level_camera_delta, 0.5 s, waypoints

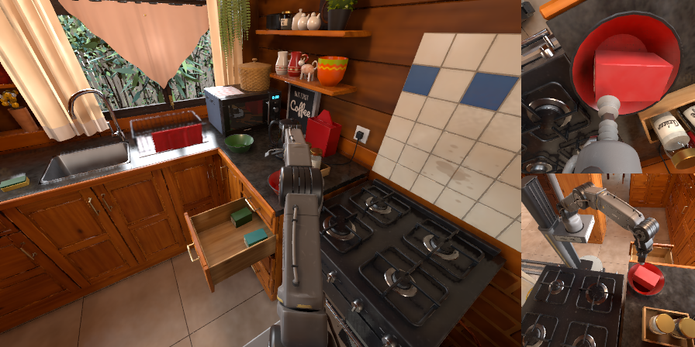R 125 526 749, 3 99 13, -36 -11 93, 40. Base. Camera 1035, 0 58 81, 100 0 0

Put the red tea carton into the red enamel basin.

R480460468500500500500 B500500500
